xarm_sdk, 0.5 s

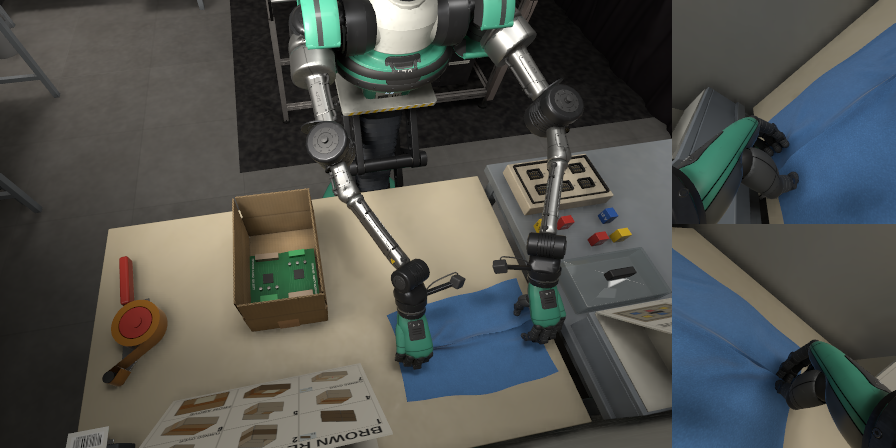R 725 -92 814, 1 0 -100, 100 0 1, 0, tips 17 44 122, 21 59 125, 5 58 124, -12 54 121, -27 56 109. L 712 179 821, 2 1 -100, -100 0 -2, 39, tips 15 -20 124, 21 -74 126, 4 -74 125, -13 -75 122, -28 -77 109. Base. Camera 886 -307 1711, -50 9 -86, 17 99 0
right.set_servo_cartesian([724.8, -92.0, 814.5, 179.6, 0.2, 89.9])
right.set_gripper_position(0)
right.move_thumb(16.7, 44.0, 121.9)
right.move_index(21.4, 58.9, 124.8)
right.move_middle(4.8, 57.6, 124.5)
right.move_ring(-12.2, 53.8, 121.5)
right.move_little(-27.2, 55.6, 109.5)
left.set_servo_cartesian([711.6, 178.9, 820.6, -178.7, 0.5, -89.9])
left.set_gripper_position(348)
left.move_thumb(15.1, -19.9, 124.1)
left.move_index(21.0, -74.4, 125.6)
left.move_middle(3.8, -74.1, 125.1)
left.move_ring(-12.6, -74.7, 121.9)
left.move_little(-27.8, -77.2, 109.4)
base.move(0.0, 0.0, 0.0)

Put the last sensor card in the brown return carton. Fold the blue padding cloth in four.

right.set_servo_cartesian([724.6, -92.2, 813.3, 179.7, 0.2, 89.9])
right.move_thumb(20.5, 74.9, 103.8)
right.move_index(19.8, 38.1, 115.7)
right.move_middle(4.5, 47.9, 120.2)
right.move_ring(-12.2, 54.5, 121.5)
right.move_little(-27.3, 55.5, 109.5)
left.set_servo_cartesian([712.4, 179.2, 808.4, -178.8, 0.5, -89.9])
left.set_gripper_position(347)
left.move_thumb(15.1, -20.0, 124.3)
left.move_index(21.0, -74.5, 125.0)
left.move_middle(4.1, -74.3, 124.8)
left.move_ring(-12.7, -74.5, 121.8)
left.move_little(-27.9, -77.8, 109.4)
base.move(0.0, 0.1, 0.0)
